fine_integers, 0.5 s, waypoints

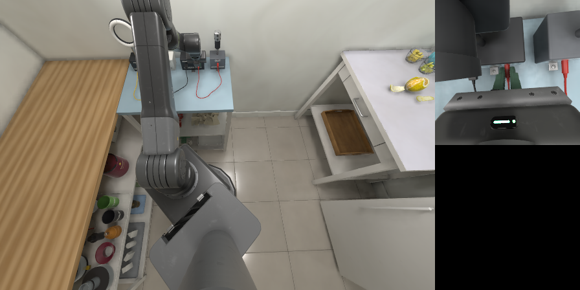R 541 -549 55, 34 -32 -89, -69 -73 0, 10. Base. Camera -128 -44 720, 27 -27 -93, -71 -70 0
54105,-54869,5474,26853,-10717,6617,1029,0,0,0

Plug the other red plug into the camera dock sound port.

54156,-54915,5484,26818,-10700,6683,2629,-25,-6,-1
